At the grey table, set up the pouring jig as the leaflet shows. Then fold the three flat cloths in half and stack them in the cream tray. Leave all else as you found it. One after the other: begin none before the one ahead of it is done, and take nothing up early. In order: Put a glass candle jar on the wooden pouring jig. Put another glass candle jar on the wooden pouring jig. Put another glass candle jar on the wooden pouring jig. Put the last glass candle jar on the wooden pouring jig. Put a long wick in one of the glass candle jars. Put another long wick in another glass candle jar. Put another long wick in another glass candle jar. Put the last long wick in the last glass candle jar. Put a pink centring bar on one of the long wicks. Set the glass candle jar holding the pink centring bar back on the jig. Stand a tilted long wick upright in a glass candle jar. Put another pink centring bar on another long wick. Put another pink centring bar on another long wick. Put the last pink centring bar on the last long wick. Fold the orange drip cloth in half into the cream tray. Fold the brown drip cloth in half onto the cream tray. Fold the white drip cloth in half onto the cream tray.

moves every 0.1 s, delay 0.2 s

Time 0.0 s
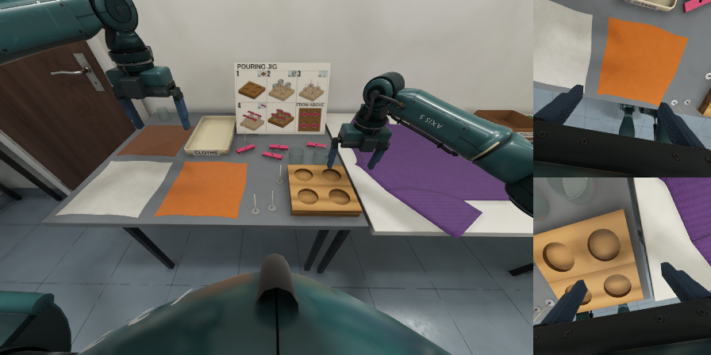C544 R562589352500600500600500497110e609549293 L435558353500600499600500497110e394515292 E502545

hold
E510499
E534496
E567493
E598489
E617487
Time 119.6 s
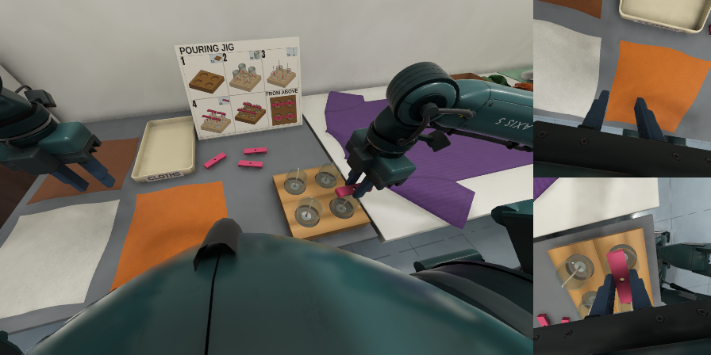C551 R550584308500600500525500403022e623539290 L415575303500600500598500521039e370528244 E488552

R500503501
R500503500
R500503500
R500503500
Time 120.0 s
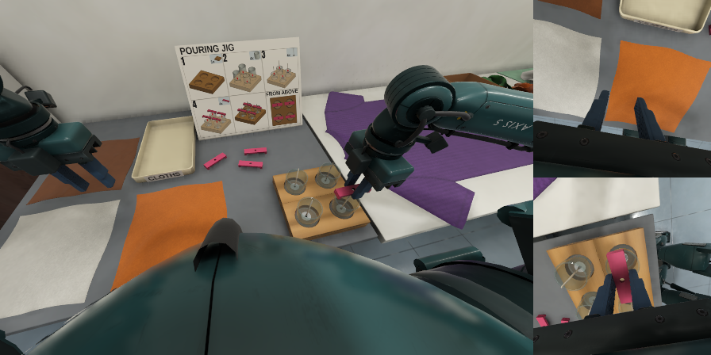C551 R550586309500600500525500403022e623539290 L415575304500600500598500521039e370527244 E488552

R500502500
R500502500
R500503500
R500503500
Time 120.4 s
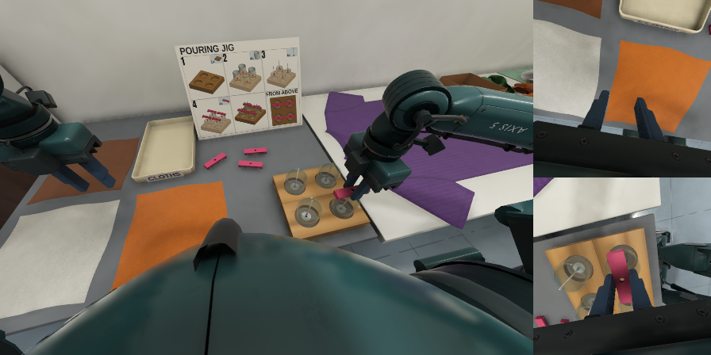C551 R550587308500600500525500403022e623539290 L415575303500600500598500521039e370527244 E488552

R500503500
R500503500
R500503500
hold
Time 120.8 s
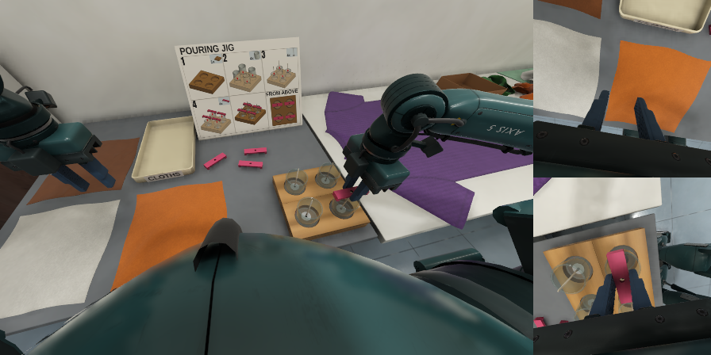C551 R550588308500600500525500403022e623540290 L415575303500600500598500521039e370527244 E488552

hold
hold
R500501500
R500502500
R500503500
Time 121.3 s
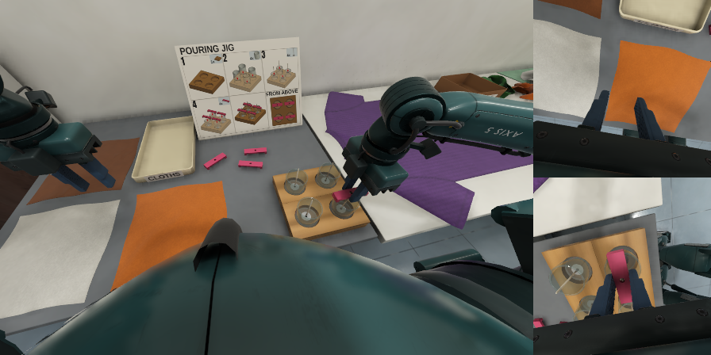C551 R550589309499600500525500403022e623540290 L415575303500600500598500521039e370527244 E488552

R500504500
R501504499
R501504499
R500504500
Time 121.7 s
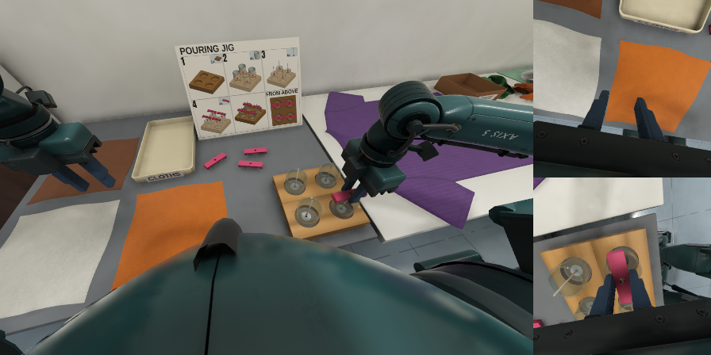C551 R550591308499600500525500403022e623540289 L415575303500600500598500521039e370527244 E488552

R500505500
R500505500
R500504500
R500503500
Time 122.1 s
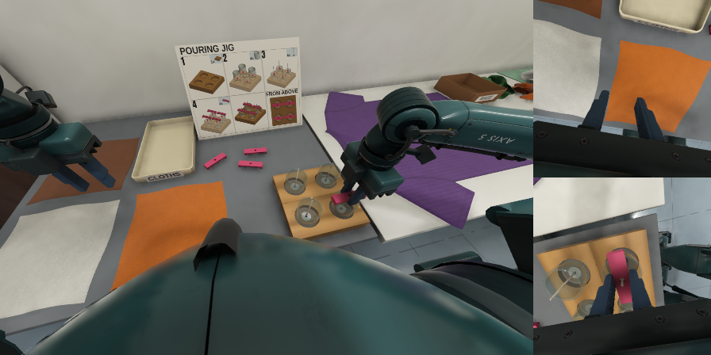C551 R550593308499600500525500403022e623541289 L415575303500600500598500521039e370527244 E488552

R500502500
R501502500
hold
R500501500
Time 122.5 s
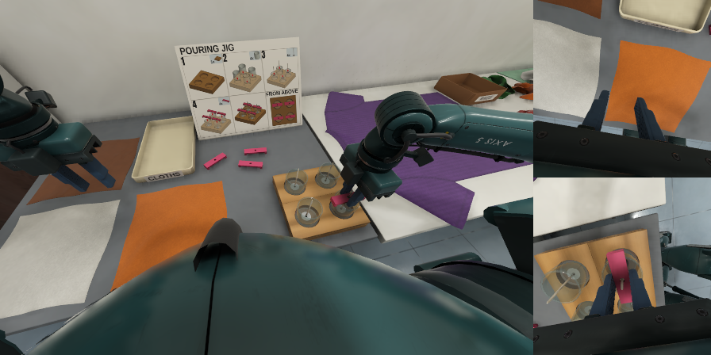C551 R550594308499600500525500403022e623541289 L415575303500600500598500521039e370527244 E488552

R500502500
R500502500
R500502500
hold
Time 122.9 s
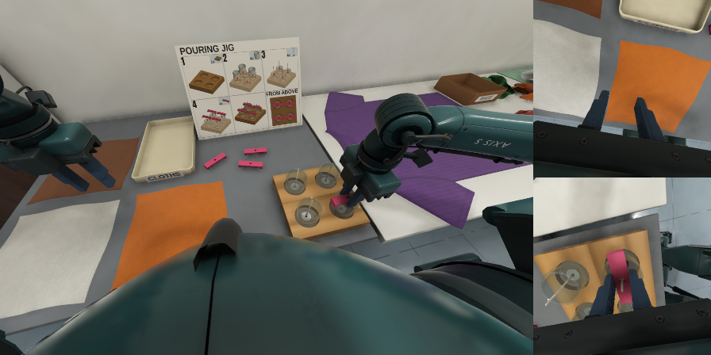C551 R550594308499600500525500403022e623541289 L415575303500600500598500521039e370527244 E488552

R500500500
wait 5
R500500500500500500510
R500500500500500500508
hold
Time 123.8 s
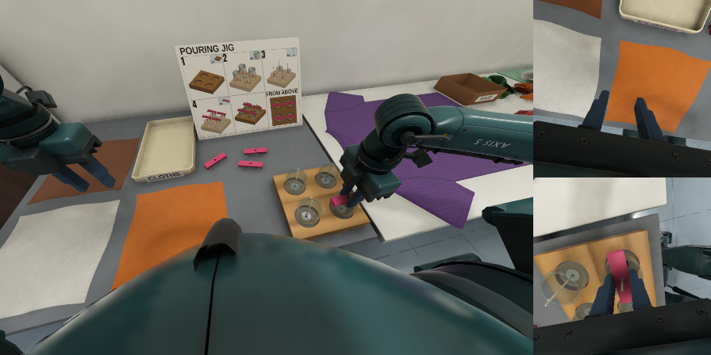C551 R550594308499600500525500403022e623541289 L415575303500600500598500521039e370527244 E488552

hold
hold
hold
R500493500
R500484500
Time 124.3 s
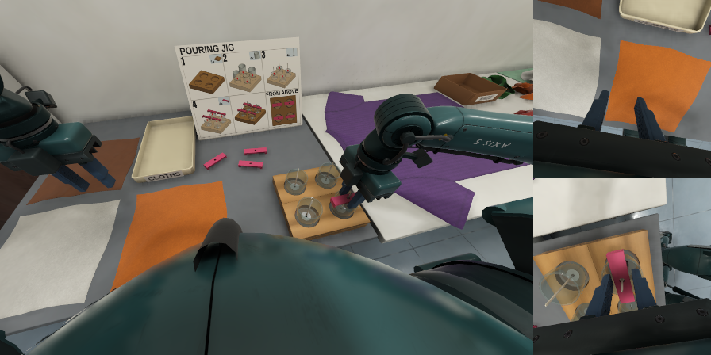C551 R550594308499600500525500403029e623541289 L415575303500600500598500521039e370527244 E488552

R498475501500501500500
R495471504500501499503
R486478515
R477489525500500500504
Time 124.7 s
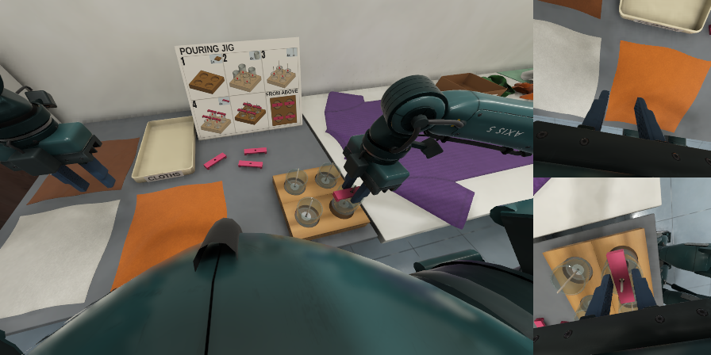C551 R549585309500600500524500403029e622539291 L415575304500600500598500521039e370527244 E488552

R472496531
R471499532500500500505
R471500532
R471503536502500500506e472499525
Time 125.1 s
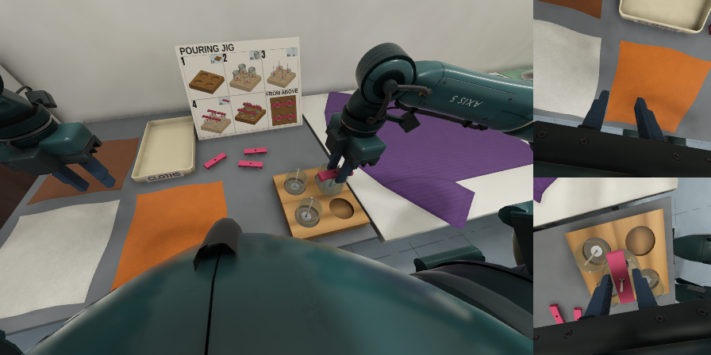C551 R538581320500600499524499403030e611540306 L415575304500600500598500521039e370527245 E488552

R471504534
R467502534502500502509
R466504532501500502500
R467504532
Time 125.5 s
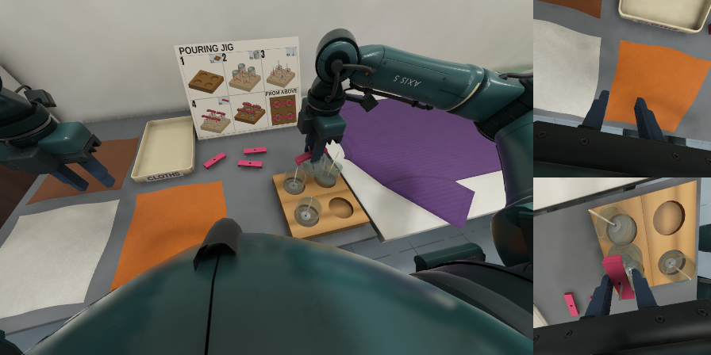C551 R526581335502600499524499403031e597539316 L415575304500600500598500521039e370527245 E488552

R470505531501502501500
R470508530501503501500
R470511529501503501500
R470512529501504501508
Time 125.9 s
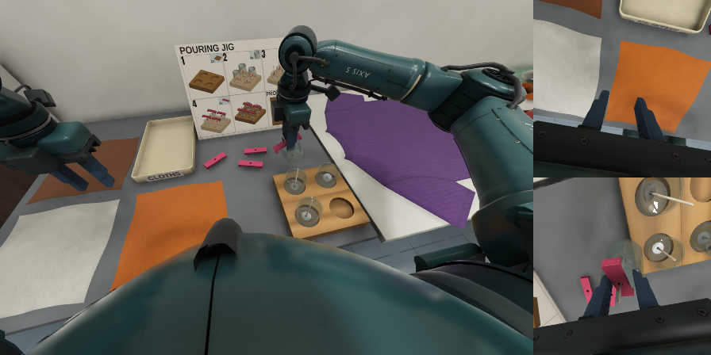C551 R512584348501600499522499402032e582540323 L415575303500600500598500521039e370527244 E488552

R470512529501504500500
R470513529501503500500
R471514528501503500500
R473516526501504501500
